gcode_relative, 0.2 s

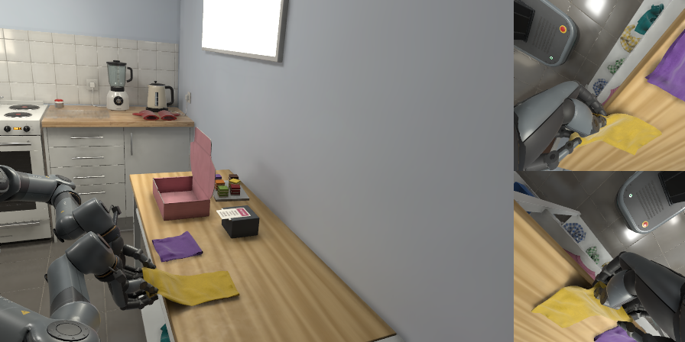R 480 -31 849, 90 26 -34, -36 1 -93, 0, tips 15 44 121, 24 57 124, 6 59 124, -13 53 121. L 485 67 858, 89 -32 -33, 34 0 94, 0, tips 18 -43 122, 24 -56 124, 6 -51 125, -13 -50 122. Base. Camera 368 -857 1478, 39 86 -32, 92 -39 9

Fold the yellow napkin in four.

T1 G91 G1 X-4.5 Y0.8 Z11.3 A-0.1 B1.2 C0.2 S0.0
T2 G91 G1 X-2.5 Y2.3 Z12.7 A-0.3 B1.5 C0.6 S0.0
T2 M100 (middle) 0.0 0.9 -0.1
